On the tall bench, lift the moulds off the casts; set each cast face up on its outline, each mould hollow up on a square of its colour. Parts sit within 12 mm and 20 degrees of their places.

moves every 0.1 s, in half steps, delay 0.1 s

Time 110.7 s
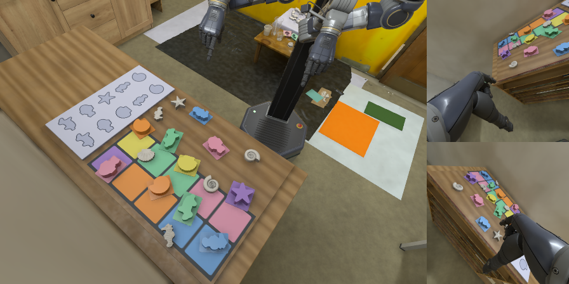C558 R511641439500600500464500407072t515488623i515606624m506543574r490540566l479539560e517641521 L593640409494600496534506594072t515512623i515394624m506457574r490460566l479461560e617646485

L493460466489498517500e497506456
L493454464488498519500e498506449
L491450462487500520500e500508443
L492448461485502522500e504510436
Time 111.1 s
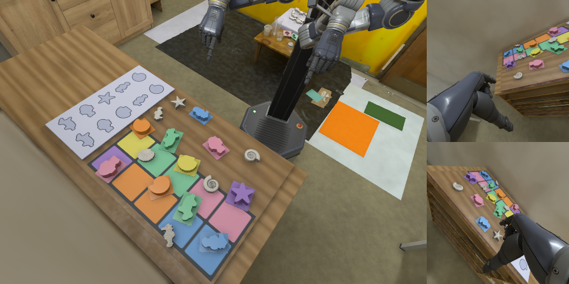C558 R511641439500600500464500407072t515488623i515606624m506543574r490540566l479539560e517641521 L590630400481597488531518593072t515512623i515394624m506457574r490460566l479461560e617647474

L495444461484502521500e508510432
L497442462482502519500e512512427
L497444465482504519500e518512424
L497446468482506519500e525512420
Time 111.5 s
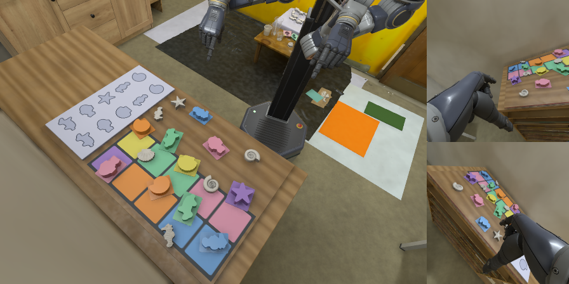C558 R511641439500600500465500407072t515488623i515606624m506543574r490540566l479539560e517641521 L588618391467591477529533590072t515512623i515394624m506457574r490460566l479461560e619649458

L497450470484508518500e532512418
L499458475485510513500e540512417
L499468480486512509500e547512419
L501480484489514506500e556512421
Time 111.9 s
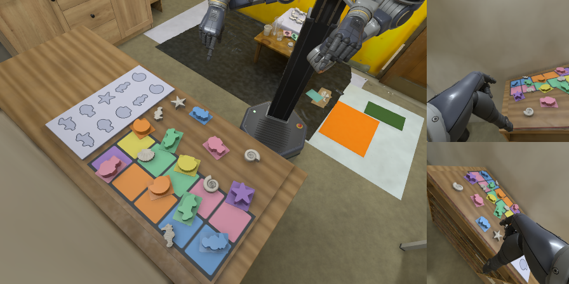C558 R511641439500600500464500407072t515488623i515606624m506543574r490540566l479539560e517641521 L586608385456584469531547583072t515512623i515394624m506457574r490460566l479461560e627651440

L502492486492514503500e564512423
L506504487494514500500e572510427
L513516485498512496500e578510433
L523524481500510494500e581506438
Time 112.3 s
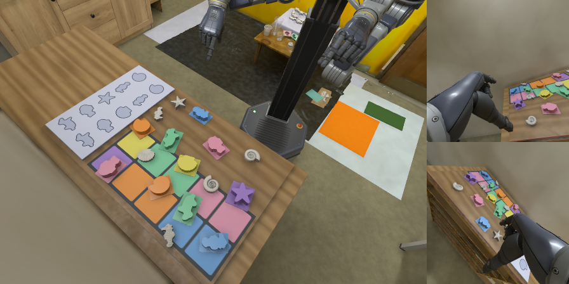C558 R511641439500600500464500407072t515488623i515606624m506543574r490540566l479539560e517641522 L586607381452582469538551577072t515512623i515394624m506457574r490460566l479461560e643654424

L534530477500506492500e587506444
L547534472499502489500e591504450
L557534468498498487500e594500459
L565536464498496487500e596500469
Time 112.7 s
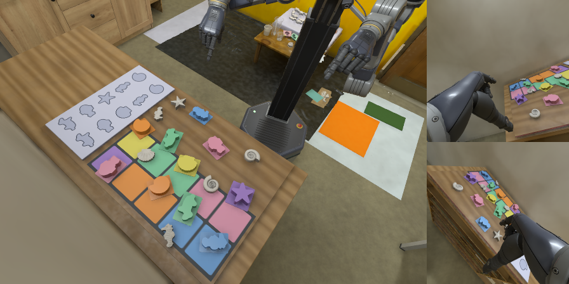C558 R511641439500600500465500407072t515488623i515606624m506543574r490540566l479539560e517641522 L594615375458585470545549575072t515512623i515394624m506457574r490460566l479461560e662654413

L572538465499494486500e598498476
L575542468501494484500e598496484
L578546471502492483500e597496491
L580550475504492484500e595498500
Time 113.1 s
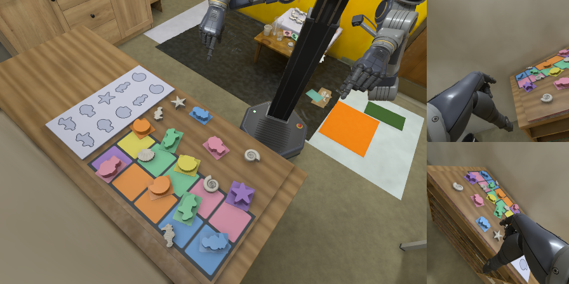C558 R511641439500600500465500407072t515488623i515606624m506543574r490540566l479539560e517641522 L609624368469590468546544577072t515512623i515394624m506457574r490460566l479461560e684654409

L580552481505492486500e591498507
L579554488508492485500e587496514
L577556492511492485500e583494519
L576556496512492487500e579494523
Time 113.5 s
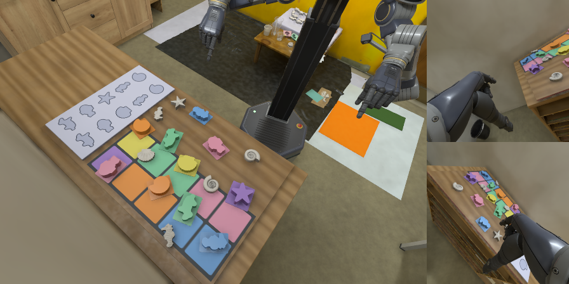C558 R511641439500600500464500407072t515488623i515606624m506543574r490540566l479539560e517641522 L627636364482594471546535582072t515512623i515394624m506457574r490460566l479461560e703654413

L574554502514492488500e572494528
L570552507514492491500e567494531
L564552510515492492500e560496533
L561548513515492492500e552496532
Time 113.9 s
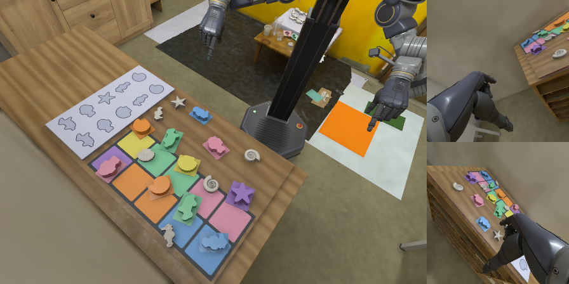C558 R511641439500600500465500407072t515488623i515606624m506543574r490540566l479539560e517641522 L643649364491597479543523587072t515512623i515394624m506457574r490460566l479461560e718653420

L556544516514494494500e547496532
L550540516513494495500e541496532
L545536516511494497500e535496529
L539532517511494497500e528498526
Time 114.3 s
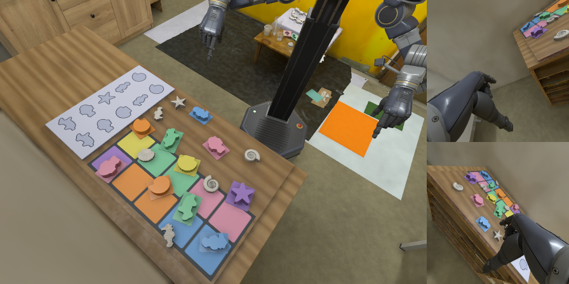C558 R511641439500600500464500407072t515488623i515606624m506543574r490540566l479539560e517641522 L654658368496599489539512591072t515512623i515394624m506457574r490460566l479461560e728653427

L533526517510496498500e522498523
L526520516508496500500e521496519
L522516512507496498500e516496515
L516512509e509498511
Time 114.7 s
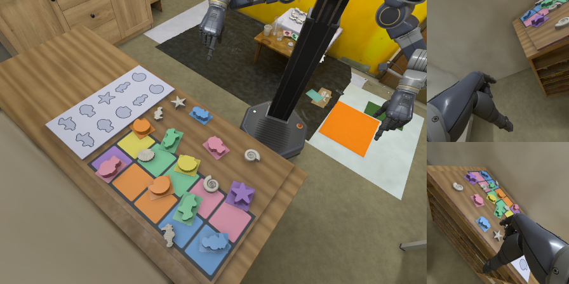C558 R511641439500600500464500407072t515488623i515606624m506543574r490540566l479539560e517641522 L661664371497600496536505593072t515512623i515394624m506457574r490460566l479461560e733652432

L510508507503498500500e505500507
hold
hold
hold
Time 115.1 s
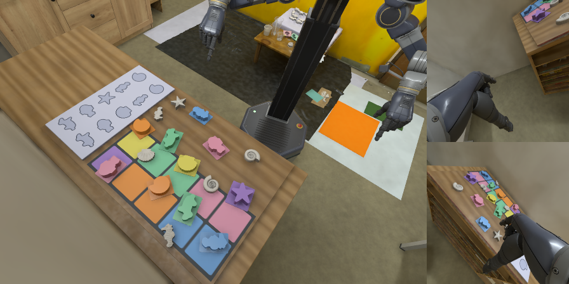C558 R511641439500600500464500407072t515488623i515606624m506543574r490540566l479539560e517641522 L663666372497600498535503594072t515512623i515394624m506457574r490460566l479461560e733652433

hold
L503498503
hold
L502498504
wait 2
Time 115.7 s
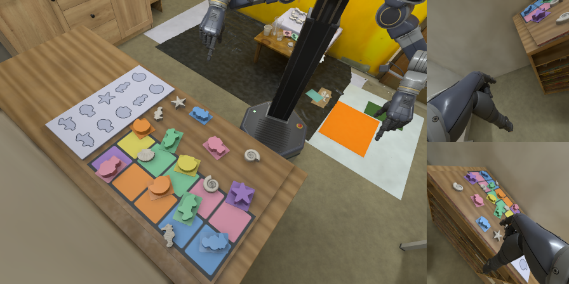C558 R511641439500600500464500407072t515488623i515606624m506543574r490540566l479539560e517641522 L663665373497600497535503594072t515512623i515394624m506457574r490460566l479461560e733652433

hold
B502499499
B508498496
B517496491
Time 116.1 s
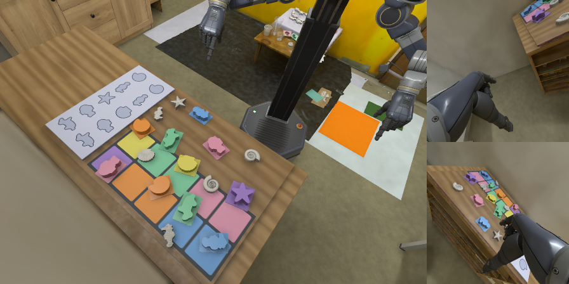C558 R510641439500600500464500407072t515488623i515606624m506543574r490540566l479539560e516641521 L662665372497600497535504593072t515512623i515394624m506457574r490460566l479461560e732653431

B526494486
B534492482
B540490479
L498500499 B546488476
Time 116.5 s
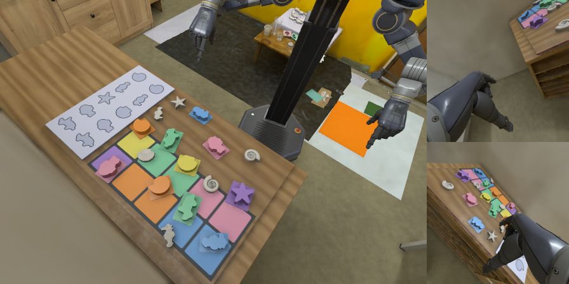C558 R498641433500600500459500409072t515488623i515606624m506543574r490540566l479539560e509641516 L646665359497600498540503592072t515512623i515394624m506457574r490460566l479461560e720653415

B550487474
B554486472
B557485470
B558485469
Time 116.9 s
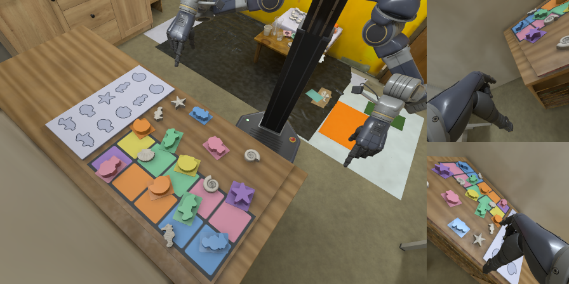C558 R478641426500600500452500412072t515488623i515606624m506543574r490540566l479539560e495641507 L619665339497600498548503588072t515512623i515394624m506457574r490460566l479461560e697652389

B558485469
B557485470
B554486471
B550487473
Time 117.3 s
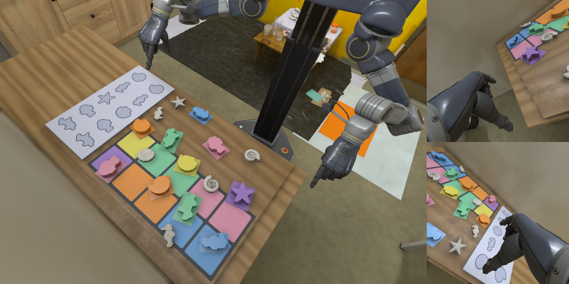C558 R455641421500600500444500417072t515488623i515606624m506543574r490540566l479539560e480641500 L588666321497600498556503583072t515512623i515394624m506457574r490460566l479461560e671652364

B546488476
B540490479
B533492483
B526493486
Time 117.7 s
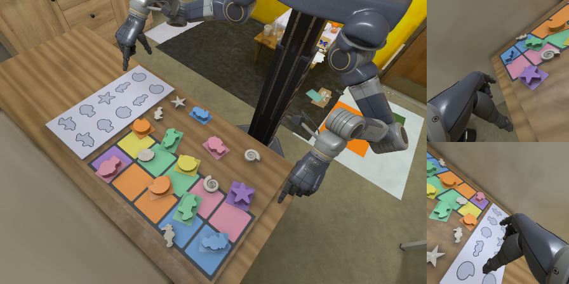C558 R439641418501600500438500421072t515488623i515606624m506543574r490540566l479539560e470641496 L565666310497600499561503579072t515512623i515394624m506457574r490460566l479461560e650652347

B518495490
B509498495
hold
hold
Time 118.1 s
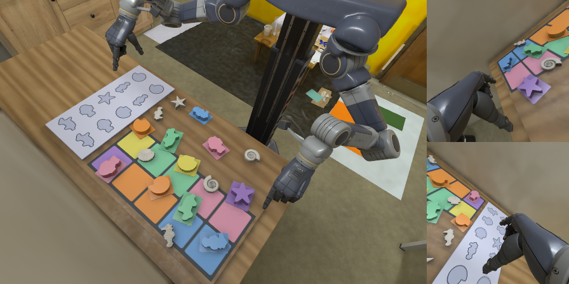C558 R434641418501600500437500422072t515488623i515606624m506543574r490540566l479539560e466641495 L558665308497600498563503578072t515512623i515394624m506457574r490460566l479461560e645652343

hold
hold
hold
hold
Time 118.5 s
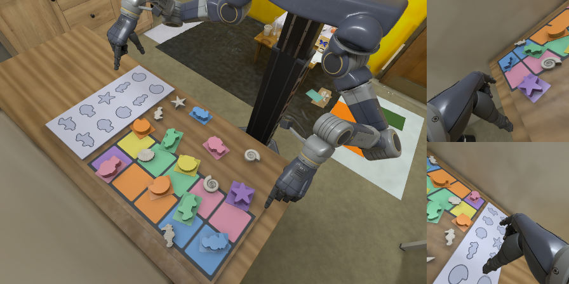C558 R435641418500600500437500422072t515488623i515606624m506543574r490540566l479539560e466641495 L559665308497600499562503578072t515512623i515394624m506457574r490460566l479461560e645652343

hold
hold
E502501
E519508
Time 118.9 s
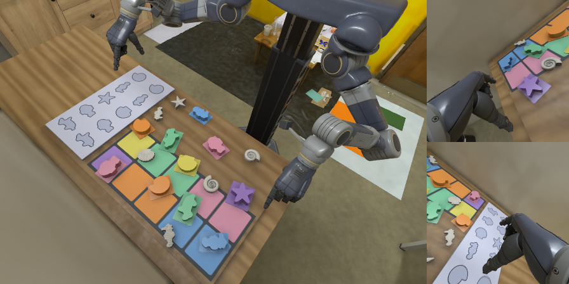C558 R435641418500600500437500422072t515488623i515606624m506543574r490540566l479539560e466641495 L559665308497600498562503578072t515512623i515394624m506457574r490460566l479461560e645652343

E548519
E577530
E592536
E585533
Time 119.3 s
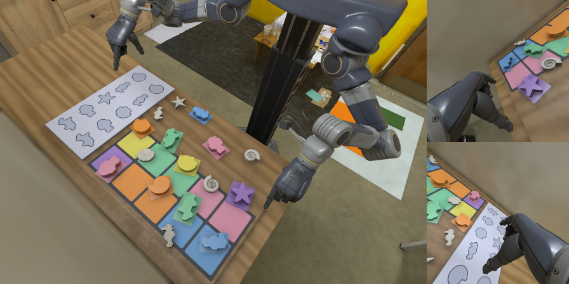C558 R435641418500600500437500422072t515488623i515606624m506543574r490540566l479539560e466641495 L558665308497600498562503578072t515512623i515394624m506457574r490460566l479461560e644652343

E558523
hold
hold
hold
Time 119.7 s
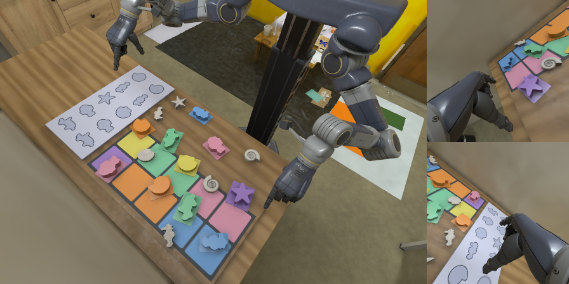C558 R435641418500600500437500422072t515488623i515606624m506543574r490540566l479539560e466641495 L558665308497600498562503578072t515512623i515394624m506457574r490460566l479461560e644652343

hold
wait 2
R509512495500508500500t500503501i500497501
R516528487500516500500t500511501i500489501
R525546480500524500500t500511501i500489501
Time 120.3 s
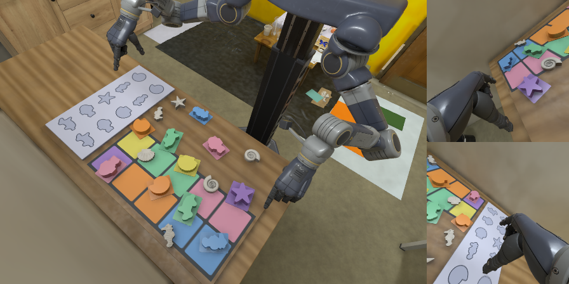C558 R436643417500600500434500425069t515489624i515603624m506543574r490540566l479539560e467643494 L558665308497600498562503578072t515512623i515394624m506457574r490460566l479461560e644652343

R533562474500530500500t500513500i500487500
R540576467500532500500t500511500i500487500
R546584465500532500500t500512500i500487500e517546476
R548588464501532502500t500506500i500495500e519544472
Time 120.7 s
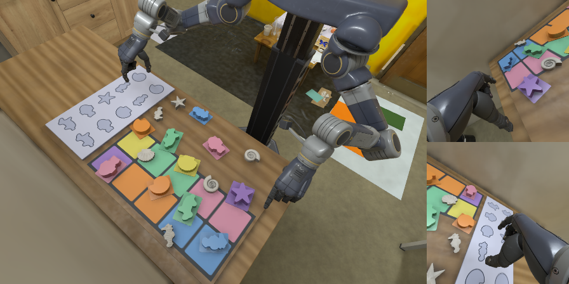C558 R443658411501600500419501441044t515506624i515585625m506543574r490540566l479539560e470652490 L558665308497600498562503578072t515512623i515394624m506457574r490460566l479461560e644653343

R547586462501532502500t501520498i501483498m500500498r500500498l500501498e518546462
R542578466498532501500t500504500i500496500m501500500r500500499l500501500e517542461
R536568471498530501500t499502500m500500501
R526550479500526500500t499496501i499505501m500500501r500500501
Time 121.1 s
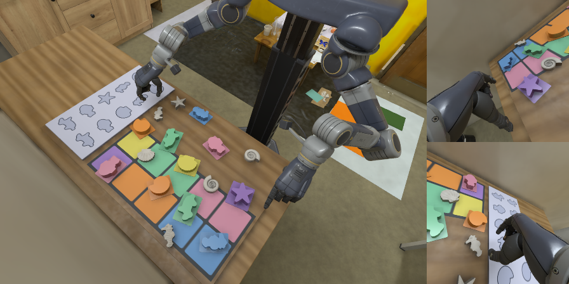C558 R453676403500600500407500462025t516518624i516574625m506543574r490540565l478539559e474662482 L559666308497600498562503578072t515512623i515394624m506457574r490460566l479461560e644653343

R519534485500520500500t500499500
R509518495500512500500
hold
hold
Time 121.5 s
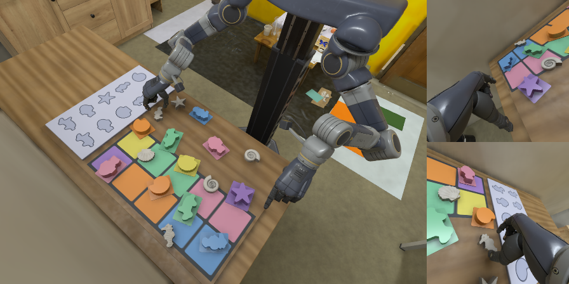C558 R456683400500600500403500474029t515516624i515578625m506543574r490540566l478540560e476664478 L559665308497600498562503578072t515512623i515394624m506457574r490460566l479461560e645653343

hold
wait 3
R503498503
hold
hold
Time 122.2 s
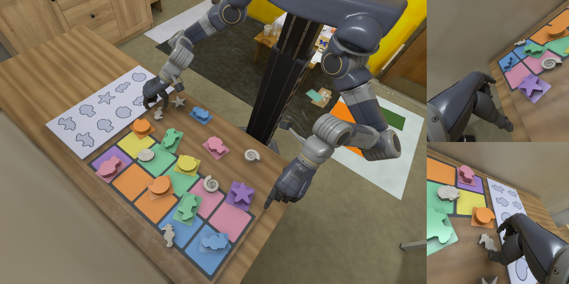C558 R456682400500600500403500474029t515516624i515578625m506543574r490540566l478540560e476664479 L559665308497600498562503578072t515512623i515394624m506457574r490460566l479461560e644653343

hold
R500510503500496500500
R500524503501492502500
R500536503
R501540502500498500500
